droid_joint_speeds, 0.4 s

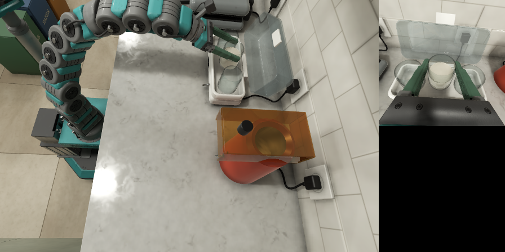R joints 34 -1 -16 13 50 20 171, 665 60 1072, 91 0 -41, 0 -100 0, 59. Torso joints 205. Camera 474 -408 1570, 9 37 -92, 99 1 10

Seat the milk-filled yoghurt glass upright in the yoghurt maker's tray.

[-0.15, -0.03, -0.02, 0.10, 0.06, -0.07, -0.16, 0.37, 0.000]
